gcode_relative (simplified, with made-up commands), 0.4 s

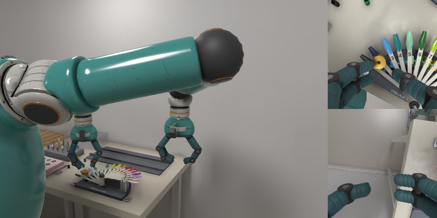R 325 -438 127, -2 -1 -100, -1 100 -1, 30, tips 0 -24 130, 12 23 131, -12 23 130. L 348 -99 67, 1 0 -100, 37 -93 0, 27, tips 0 23 146, 12 -21 147, -12 -21 146. Base. Camera -401 -586 474, 94 25 -23, 26 -96 1

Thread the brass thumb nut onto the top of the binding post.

T1 G91 G1 X0.0 Y0.0 Z0.0 A0.0 B0.0 C0.0 S30.1
T2 G91 G1 X1.7 Y2.4 Z-1.1 A0.1 B0.5 C-0.7 S27.2
